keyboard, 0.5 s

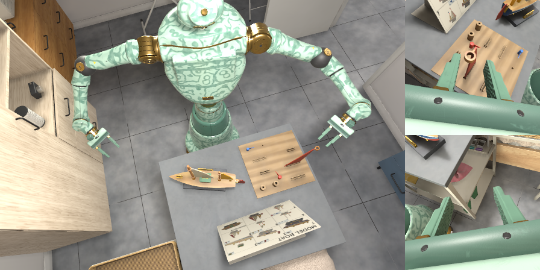R -570 1222 412, 60 62 -52, -65 0 -76, 62. L 505 1151 412, -64 57 -52, -63 0 78, 37. Base. Camera 1414, -7 93 37, 100 7 0

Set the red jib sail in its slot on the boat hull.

L> a7 f9 s9
